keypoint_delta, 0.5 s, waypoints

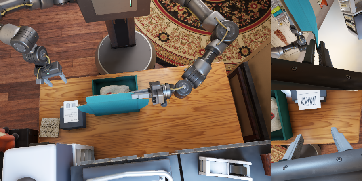R -414 982 341, 11 96 -26, -97 5 -25, 66. L -30 875 245, -99 0 -11, 8 -64 -76, 10. Base. Camera 1160, -3 96 29, 100 3 0

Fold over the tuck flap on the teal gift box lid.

R500500499501500501501500501 L500509509499486503500513495 B500500500
